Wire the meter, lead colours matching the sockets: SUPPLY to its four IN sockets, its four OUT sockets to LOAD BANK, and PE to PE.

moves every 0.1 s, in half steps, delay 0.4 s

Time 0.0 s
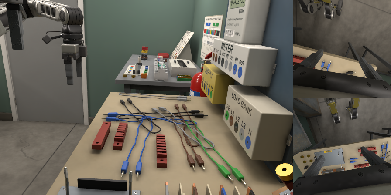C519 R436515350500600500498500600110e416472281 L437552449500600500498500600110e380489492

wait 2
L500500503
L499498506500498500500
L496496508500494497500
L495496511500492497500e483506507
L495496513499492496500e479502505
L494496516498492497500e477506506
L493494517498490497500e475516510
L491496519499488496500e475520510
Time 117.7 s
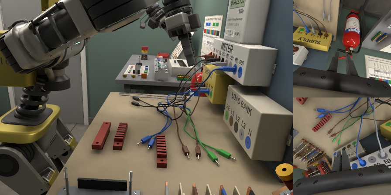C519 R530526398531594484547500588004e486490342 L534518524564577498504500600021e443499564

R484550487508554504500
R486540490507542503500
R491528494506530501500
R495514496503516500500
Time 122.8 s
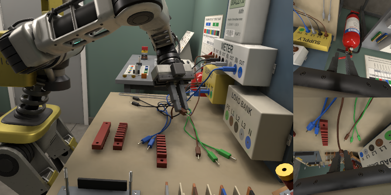C519 R526553392526576441592500540012e494489359 L534518524564577498504500600021e443499564

R497440548500464500500
R502456562500466500500
R508472577500464500500
R512484590499464498500
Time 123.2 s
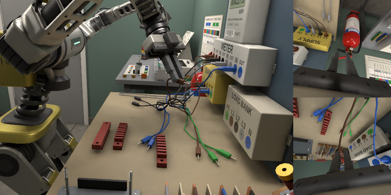C519 R523533397541576450577500563012e485474356 L534518524564577498504500600021e443499564

R515492597499464498500e513494557
R516498602500464500500e513496560
R517500603500464500500e516502557
R516502599502464499500
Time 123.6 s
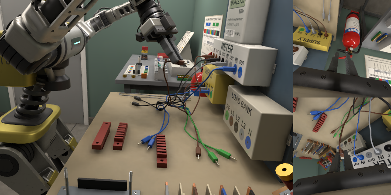C519 R524525411553576463557500582012e483470360 L534518524564577498504500600021e443499564

R516502584502464499500
R520500569500464500500
R542502563500472500500
R567506560502482499500
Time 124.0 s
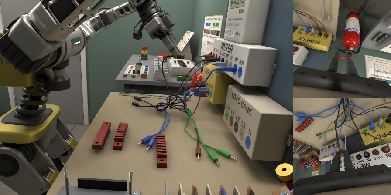C519 R527524433561576478534501594012e486470373 L534518524564577498504500600021e443499564

R585512548502486499500
R592512530500488500500
R580512512500492500500
R557512504
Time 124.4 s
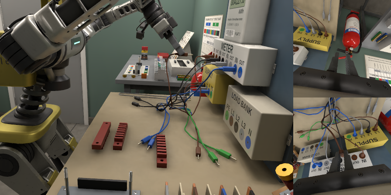C519 R534525449565576492511501599012e490473381 L534518524564577498504500600021e443499564

R529506499
hold
hold
hold
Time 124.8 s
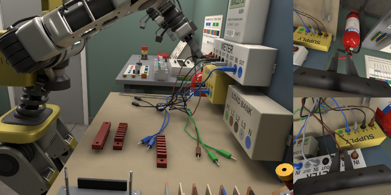C519 R552527455565576497504501600012e495481387 L534518524564577498504500600021e443499564

hold
R500500500
hold
hold
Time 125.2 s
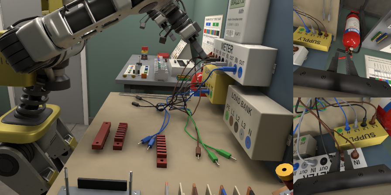C519 R554528455565576497504501600012e496482388 L534518524564577498504500600021e443499564

R503502500501500502500
R507502500
R513500501
R517500500
R524500500
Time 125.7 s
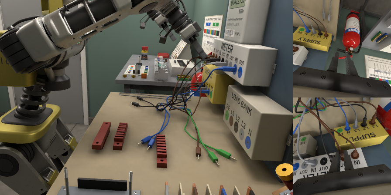C519 R554528455565576497504500600012e496482388 L534518524564577498504500600021e443499564

R533500499
R536500499
R536502499
R529502499
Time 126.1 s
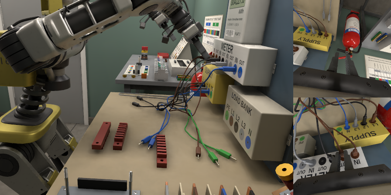C519 R557528455565576497504500600012e496484389 L534518524564577498504500600021e443499564

hold
hold
hold
R513502498e497492495
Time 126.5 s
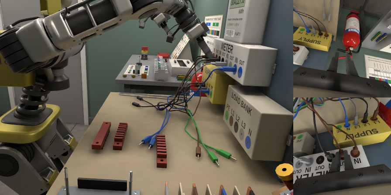C519 R560528455563578497504501600012e497486391 L533518524564577498504500600021e442499564

R500502500
R497502500
hold
hold
R498500501500500500510
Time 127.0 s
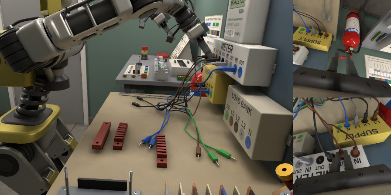C519 R560528455563577497504501600012e496485391 L534518524564577498504500600021e442499564

R498500501500500500509
R497496500
R486482500
R470466502500498500500
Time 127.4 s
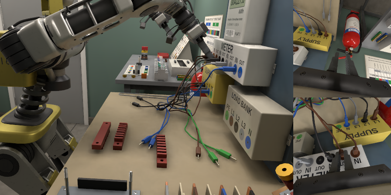C519 R560528455565576498504500600012e496484390 L534518524564577498504500600021e443499564

R458468503500492500500
R455482505498482501500
R449500511498464501500
R446516517501448502495e502502440
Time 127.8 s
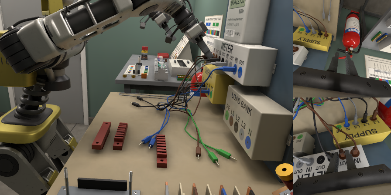C519 R559526455565576498504500600021e496483389 L534518524564577498504500600021e443499564

R441524517501440502500
R438524520500438500500
R435524519500438500497
R434524517500440500495
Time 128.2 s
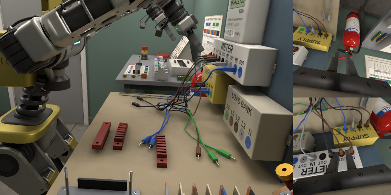C519 R549522456564576507488501599021e494480383 L534518524564577498504500600021e443499564

R434524517500440500500e503528459
R434524517500440503500e503530466
R433524516500440503500e506536471
R433524513500440500497e509540474
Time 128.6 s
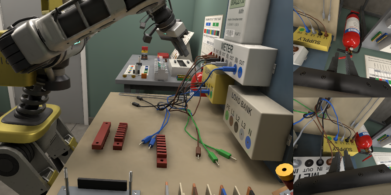C519 R535527460554576535445500584013e495484370 L534518524564577498504500600021e442499564

R441522510500440500500e511546480
R448522510500438500500e511546487
R454524508500438500500
R454526508500440500500
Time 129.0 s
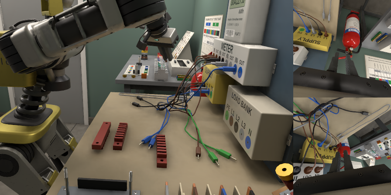C519 R520532464533577555414500551011e496491362 L534518524564577498504500600021e443499564

R449540507500440500500
R446556507500442500504
R450576506500444500504
R459590504500446500500e511564529
